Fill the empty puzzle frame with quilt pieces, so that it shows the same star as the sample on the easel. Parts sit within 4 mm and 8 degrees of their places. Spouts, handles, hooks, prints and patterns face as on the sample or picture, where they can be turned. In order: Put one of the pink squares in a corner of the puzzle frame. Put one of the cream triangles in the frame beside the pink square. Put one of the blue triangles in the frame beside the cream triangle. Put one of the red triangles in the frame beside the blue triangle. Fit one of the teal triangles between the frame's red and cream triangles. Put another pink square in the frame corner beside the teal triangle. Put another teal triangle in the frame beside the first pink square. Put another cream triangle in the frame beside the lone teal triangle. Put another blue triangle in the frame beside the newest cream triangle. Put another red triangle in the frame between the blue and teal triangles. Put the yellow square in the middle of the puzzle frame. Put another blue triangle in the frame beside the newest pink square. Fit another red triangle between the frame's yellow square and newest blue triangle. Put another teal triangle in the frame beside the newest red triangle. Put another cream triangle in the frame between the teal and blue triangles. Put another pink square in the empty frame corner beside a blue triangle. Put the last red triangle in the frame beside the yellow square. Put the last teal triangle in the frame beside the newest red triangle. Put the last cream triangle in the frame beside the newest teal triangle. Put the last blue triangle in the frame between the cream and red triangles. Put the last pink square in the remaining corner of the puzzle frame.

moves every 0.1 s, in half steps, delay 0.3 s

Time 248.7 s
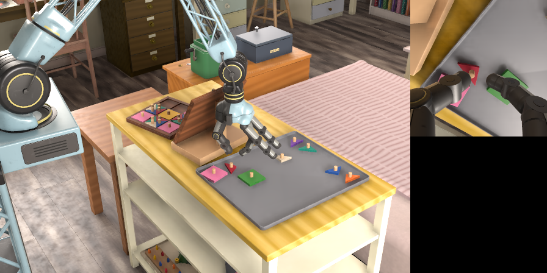C530 R512726612501600500595499469021t500477676i530626656m500521678r470626656e457557614

hold
hold
R503512500
R503520500
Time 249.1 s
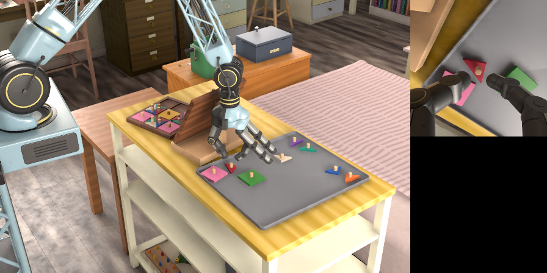C530 R510728611500600500595500469021t500477676i530626656m500521678r470626656e458558614

R504528501
R504528501
R503526500
R503520500
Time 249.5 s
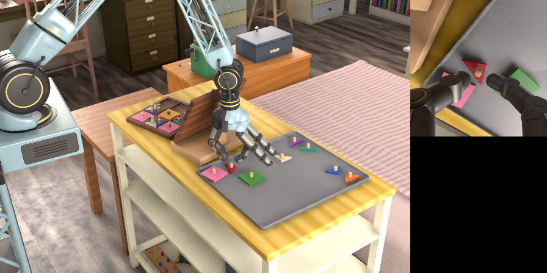C530 R510731611500600500595500469021t500477676i530626656m500521678r470626656e460560614

hold
hold
hold
Rt500506500m500493501
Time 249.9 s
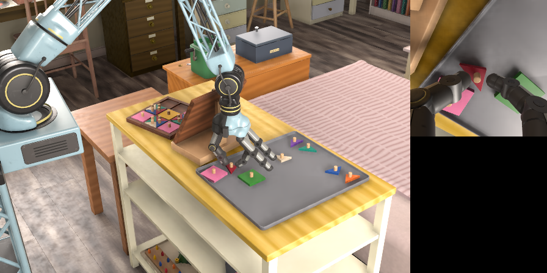C530 R510735611500600500595500469021t500477676i530626656m500521678r470626656e462562614

hold
Rm500493500
Rm500494499
hold
Rt500502500m500493499
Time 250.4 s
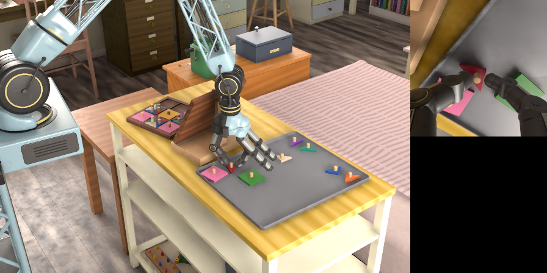C530 R510735611500600500595500469013t500481676i530626656m500517679r470626656e462562614

Rt500503500m500491499
Rt500505500
Rt500506499m500490498
Rt500508498m500490496
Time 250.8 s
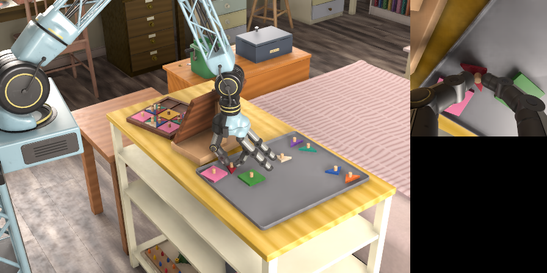C530 R510735611500600500595500469008t500482676i530626656m500513678r470626656e462562614

Rt500508497m500490495
hold
Rt500491500m500508500
Rt500487499m500507499
Rt500488498m500507499
Rt500493499m500507500
Rt500501500m500503500
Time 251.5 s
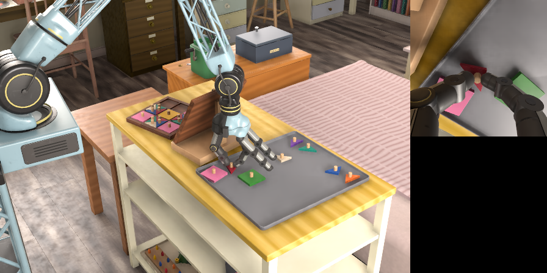C530 R510735611500600500595500469011t500480677i530626656m500514679r470626656e462562614

Rt500505501
hold
Rt500504500
hold
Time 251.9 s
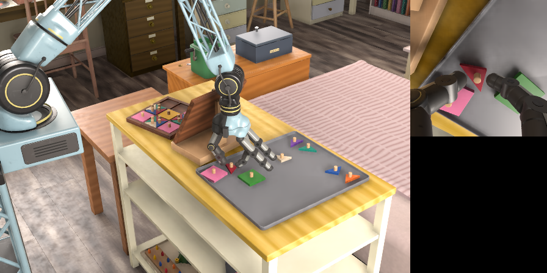C530 R510735611500600500595500469026t500472676i530626656m500521678r470626656e462562614

hold
R501504501
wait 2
Rt500507500m500492500
R503504500
Rm500491500
hold
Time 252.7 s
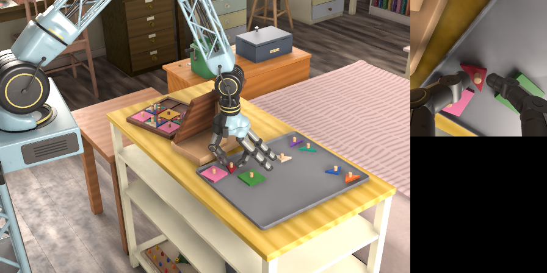C530 R510735611500600500595500469021t500477676i530626656m500521678r470626656e462562614

Rt500502500m500494499
Rt500504499m500492498
Rt500505498m500490496
Rt500507498m500488495
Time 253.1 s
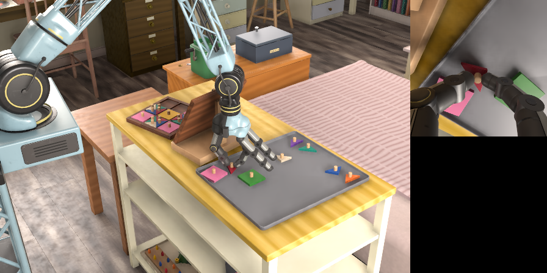C530 R510735611500600500595500469008t500482676i530626656m500513679r470626656e462562614

Rt500508497m500487494
Rt500509497
hold
hold
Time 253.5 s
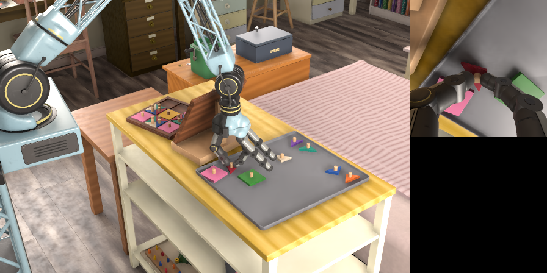C530 R510735611500600500595500469006t500482676i530626656m500512679r470626656e462562614

R501500501
R501494501
R501480501
R504466501
R513452510
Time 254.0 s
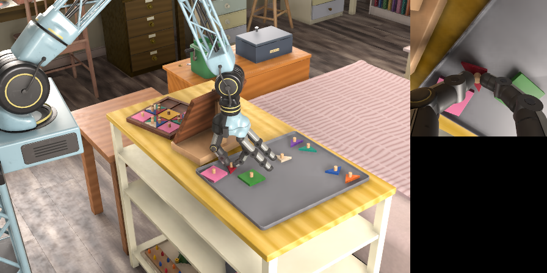C530 R510735611500600500595500469006t500482676i530626656m500511678r470626656e462562614

R526446519
R547444537500498503500e464476520
R566450550500496503500
R583462564500494500500
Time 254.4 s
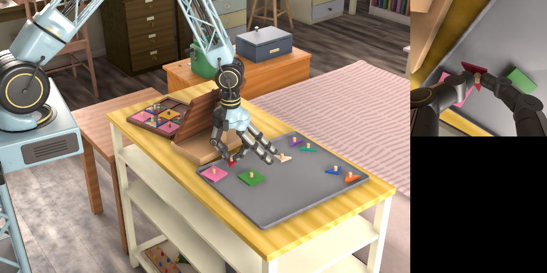C530 R511728611501600500595500469006t500482676i530626656m500511678r470626656e458558614

R587476568500492500500
R588490573500488500500
R586500581500486500500
R576508588499486499500
